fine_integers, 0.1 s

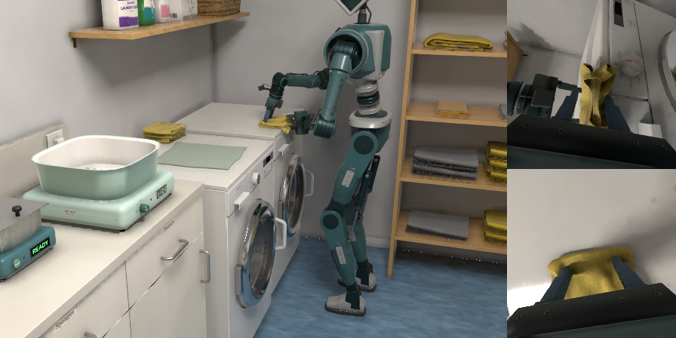R 478 -55 26, 31 2 -95, 7 -100 0, 75. L 364 -60 21, 78 -60 -17, -13 11 -99, 46. Base. Camera -423 2534 703, 33 -89 -32, -94 -35 0
47771,-5496,2579,-30949,-1129,-4847,7455,36447,-5998,2076,-8948,18350,-15348,4628,0,0,0

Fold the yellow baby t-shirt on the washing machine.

47788,-5538,2439,-30946,-1120,-4827,7456,36493,-5972,2389,-8938,18345,-15349,4628,1,-3,2
